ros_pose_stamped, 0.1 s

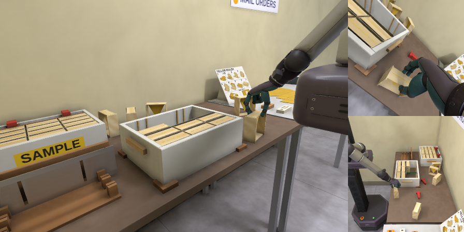R 419 -245 894, 3 0 -100, 99 14 3, 34, tips 15 21 125, 24 70 126, 7 71 125, -10 40 59, -21 40 54. Base. Camera 20 496 1145, 75 -59 -31, -63 -78 -5
pose: {position: {x: 0.4187, y: -0.2451, z: 0.8937}, orientation: {x: 0.657, y: 0.754, z: 0.012, w: 0.010}}
gripper: {position: 0.0345}
thumb: {thumb_x: 0.0150, thumb_y: 0.0211, thumb_z: 0.1245}
index: {index_x: 0.0239, index_y: 0.0702, index_z: 0.1259}
middle: {middle_x: 0.0067, middle_y: 0.0709, middle_z: 0.1254}
ring: {ring_x: -0.0096, ring_y: 0.0402, ring_z: 0.0591}
little: {little_x: -0.0212, little_y: 0.0396, little_z: 0.0539}
base: {forward: 0.0000, left: 0.0000, turn_left: 0.000}

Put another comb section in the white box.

pose: {position: {x: 0.4183, y: -0.2449, z: 0.8960}, orientation: {x: 0.657, y: 0.754, z: 0.012, w: 0.010}}
gripper: {position: 0.0196}
thumb: {thumb_x: 0.0159, thumb_y: 0.0331, thumb_z: 0.1221}
index: {index_x: 0.0231, index_y: 0.0631, index_z: 0.1246}
middle: {middle_x: 0.0063, middle_y: 0.0656, middle_z: 0.1237}
ring: {ring_x: -0.0097, ring_y: 0.0411, ring_z: 0.0576}
little: {little_x: -0.0212, little_y: 0.0406, little_z: 0.0519}
base: {forward: 0.0001, left: -0.0001, turn_left: 0.000}
